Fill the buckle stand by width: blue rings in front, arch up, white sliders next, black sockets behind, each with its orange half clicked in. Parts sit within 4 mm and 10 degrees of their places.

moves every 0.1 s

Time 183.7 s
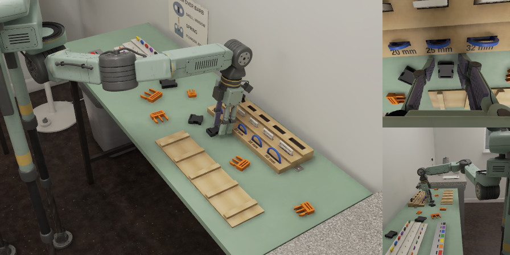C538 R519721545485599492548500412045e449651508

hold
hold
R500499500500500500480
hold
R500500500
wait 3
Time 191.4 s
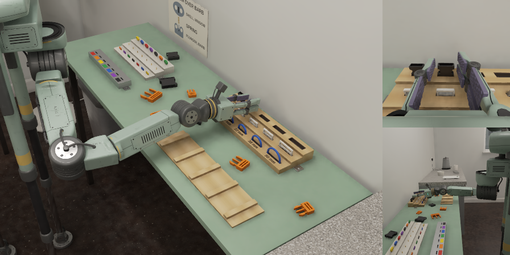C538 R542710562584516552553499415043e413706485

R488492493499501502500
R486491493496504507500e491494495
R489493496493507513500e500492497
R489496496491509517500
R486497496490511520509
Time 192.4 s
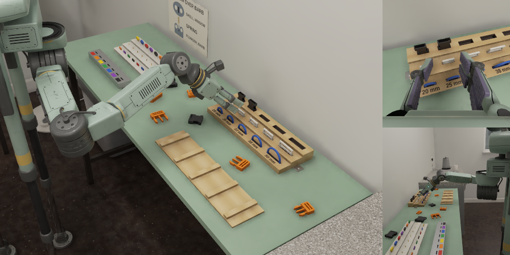C538 R527706557570569520527500404052e421681483

R480504498495512523500
R479504499496512524500
R479504499497511525500
R480505500498511525500
R481506500499511524500
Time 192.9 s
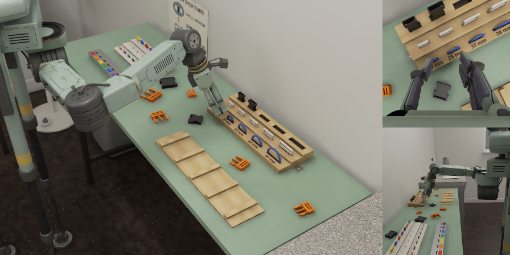C538 R517708556539592503507500400052e432666490

R481506500500512524500
R482506500501512524500
R485507500502511523500
R487507500502510520500
R491506500502508516500
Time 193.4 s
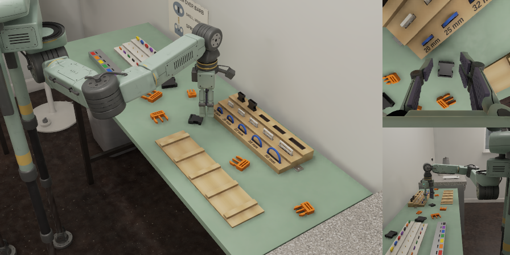C538 R509711556503600500488501401052e441663497

R494505500502506514500
R497505500502505511500e509499508
R498504500501504507500e504494505
R499502500501502504500e502494503
hold
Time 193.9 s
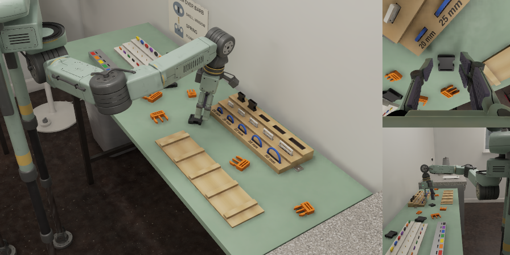C538 R506713556483599504479500402052e444662500

R501500500500500500500
hold
R500501500
R500508500
R500516499
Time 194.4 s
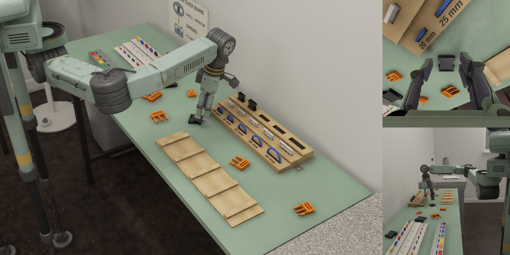C538 R506714556483599504479500402052e444662500

R500517500
R500513500
R500509500
R500506500
R500503500
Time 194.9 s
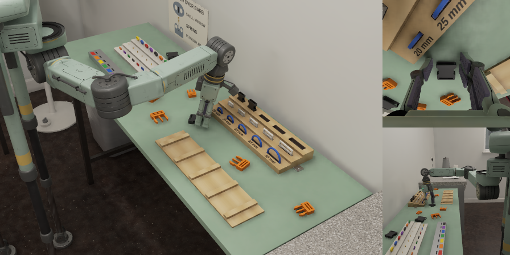C538 R506721556483599504479500402052e444665499

hold
hold
R500500500500500500480
hold
hold
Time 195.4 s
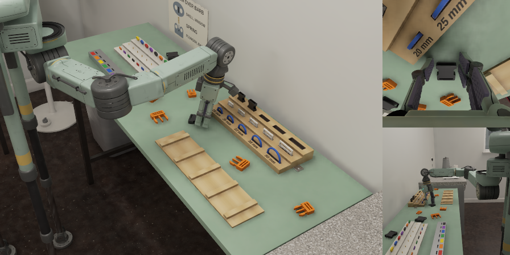C538 R506721556483599504479500402046e444665499

hold
hold
hold
hold
hold
R500492500500499499500
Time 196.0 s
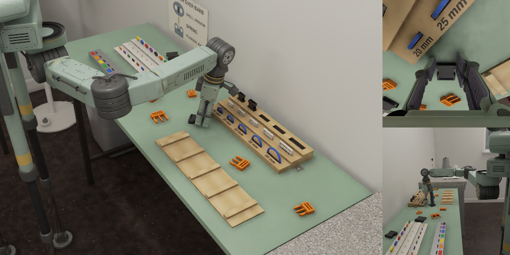C538 R506721556483599504479500402040e444665499

R501484500499498496500
R504479499498495491500
R508480498497493486500
R514480497497491481500
R518480496498489478500
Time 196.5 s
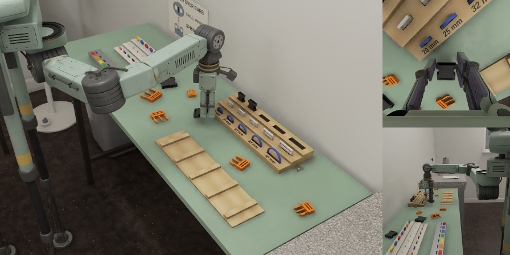C538 R510711555506600499490500401040e440659497

R523481495499488477500
R526483495500488476500
R527486495501489477500
R528486494501489477500
R529487494502489477500
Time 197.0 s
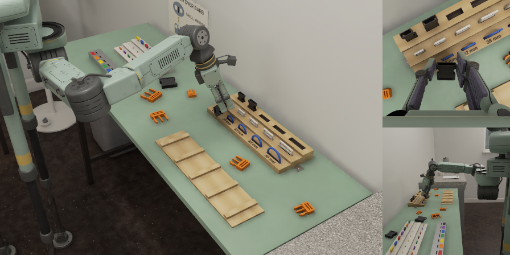C538 R524703553545589505511500401040e431661490

R531488494503489476500
R530490494505489477500
R530492494506489477500
R529493495506489477500
R528495496507489477500
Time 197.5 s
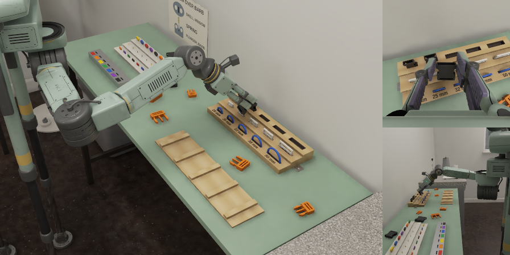C538 R539698550573564523530500405040e423675484

R527497495508488477500
R524499495509489478500
R520501496509490480500
R516503498509490482500
R511505498508492485500
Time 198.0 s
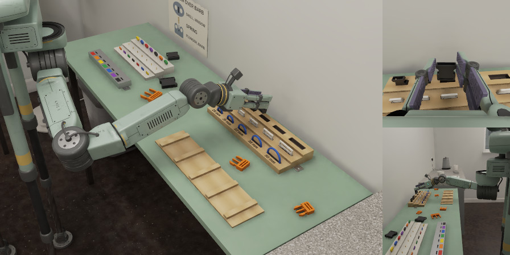C538 R550698549583531546548500412040e418697485

R507506498507494488500
R504507499505495491500
R502506500504496493500
R501503500
hold
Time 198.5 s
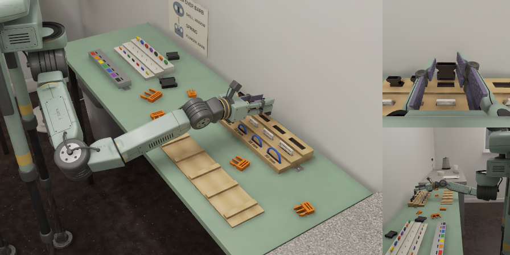C538 R551700548583517553554500416040e416709488

hold
hold
R500501500
R500503500
R500505500
R500506500
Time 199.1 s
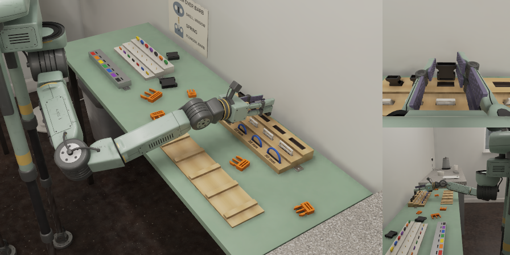C538 R551701548583517553554500416040e416710488

R500506501
R499505501
R499505500
R500505500
R500506500
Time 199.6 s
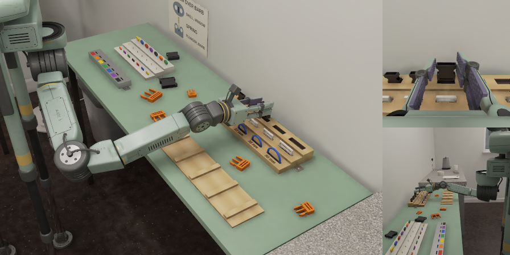C538 R551704548583517553554500416040e416711489

R500506500
R500505500500500499500
R500503500
R500503500
R500502500
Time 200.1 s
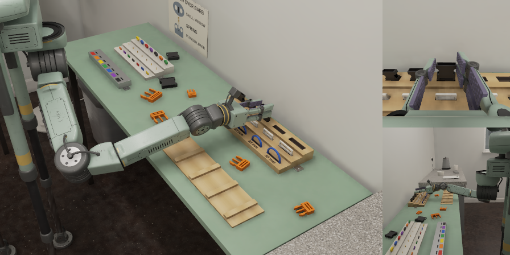C538 R551706548583517553554500416040e415713489

R500503500
R500504500
R500506500
R500506500
R500504500
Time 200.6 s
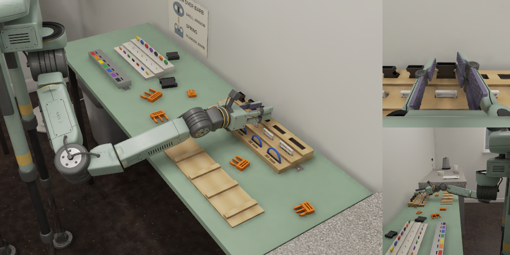C538 R551708548583517553554500416040e415715490

hold
hold
hold
R500500500500500500510
hold
hold
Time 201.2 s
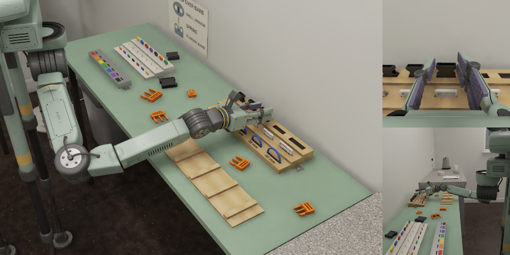C538 R551709548583517553554500416046e415715490

hold
hold
hold
R493495496499500501500
R487491493498500503500
R484490496495500509500
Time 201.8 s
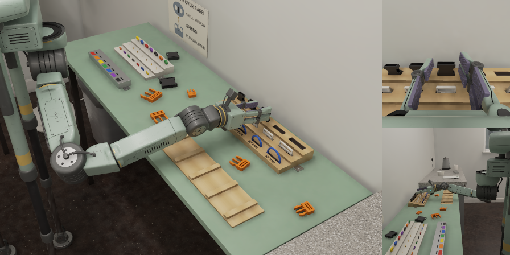C538 R548706547583520552554500416050e413713488

R484493505491499515517
R480495513488500520500
R474497518487503522500
R472499521487508522500
R472500521489514521500
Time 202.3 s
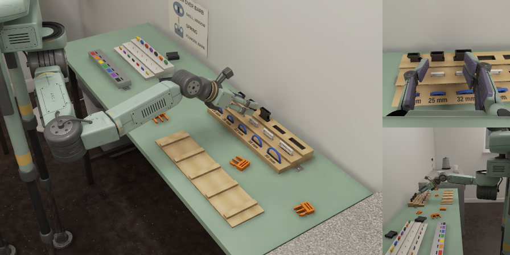C538 R536705554572557539547500412067e415686482

R472501523491518520500
R472501523493519519500
R472501525495519519500
R471501527496520520500
R470502527497520520500
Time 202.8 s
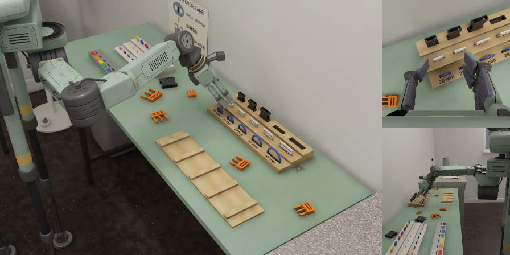C538 R521705566557582509515500401067e429663488

R470502527498520520500
R470503527500520519500
R470503528501521519500
R469503528503522519500
R470503529504522518500
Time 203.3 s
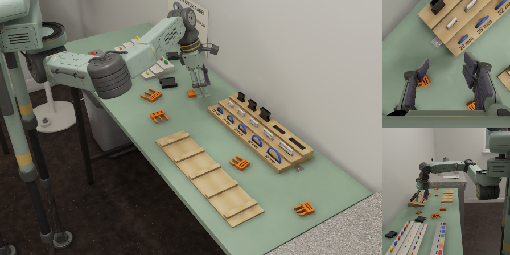C538 R505706579528596494477500403067e444652503

R471504528505522517500
R471504528506522517500
R471504527508522516500
R472504527509523514500
R473504526509523513500
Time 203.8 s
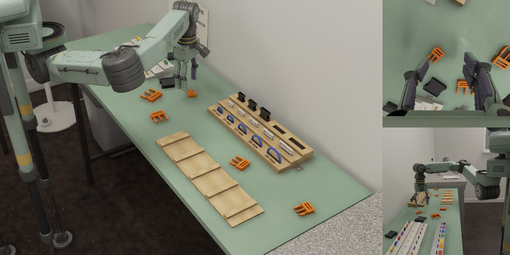C538 R491708593500600500441500419067e452652511

R474504525509523512500
R476504524509524509500
R477505523508525506500
R480506520505524503500
R483506516502523502500
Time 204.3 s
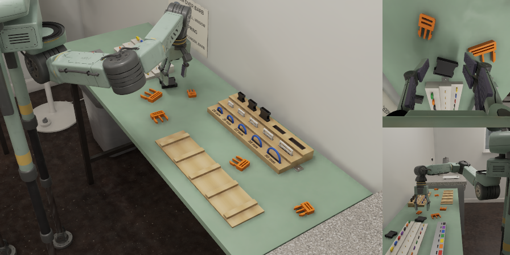C538 R479711605492599515413500451067e452654511

R488506511501520501500
R492505508501517500500
R496504504500513500500
R498503502500510500500
hold
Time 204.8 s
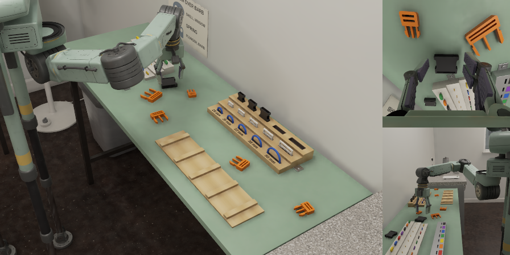C538 R476713608496599517403500474067e451650511

hold
hold
R500508500500500500500
R500516500500501500500
R500518500
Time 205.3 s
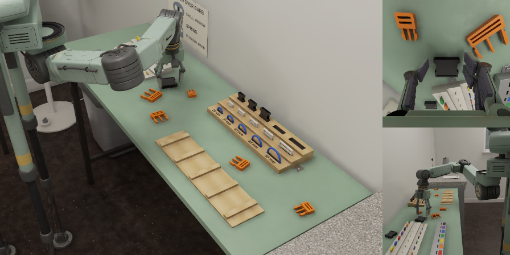C538 R476717608496598517403500475067e451651511

R500514499e502509499
R499509500
R500506500
hold
hold
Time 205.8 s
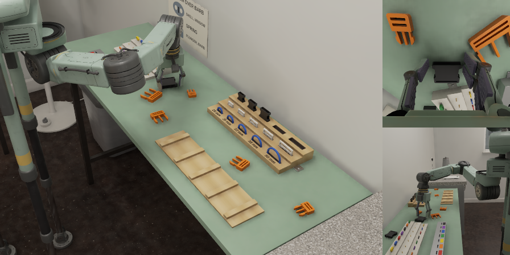C538 R476721608496598517403500475067e452654511

hold
R500500500500500500483
hold
hold
hold
hold
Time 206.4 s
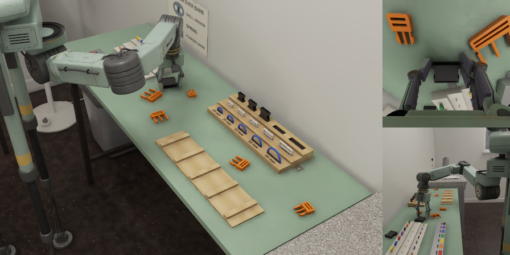C538 R476721608496598517403500475058e452654511

hold
hold
hold
R500493499499499500500
R500486499498496499500
R503483497495491498500
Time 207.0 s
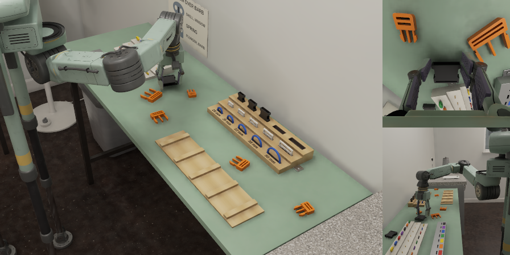C538 R476717607496599515404501471058e452652511

R506486494492485497500
R510488489490481496500
R514488485489478495500
R518487482489477494500
R521488479490477493500
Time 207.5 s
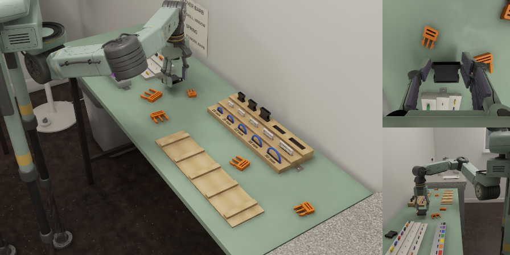C538 R483711600502600497420500439058e453646516

R523490477491477492500
R526490474491477491500e496506491
R528490472492477490500e496515486
R530491470492477489500e491512482
R533491468493478488500
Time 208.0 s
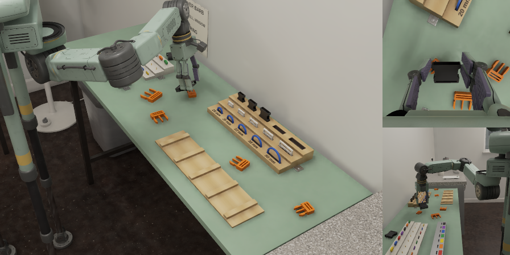C538 R497706586523597487452500412058e450648511

R535490467494478487500
R537490465495478487500
R538491464496478486500
R540492462497478485500
R539492462498480485500
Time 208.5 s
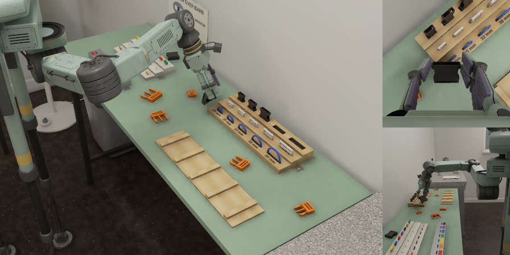C538 R517701568549587494488500401058e438652498

R540492461499482485500
R541492461500482485500
R540493461501483485500
R540494461502485484500
R540494461503486484500
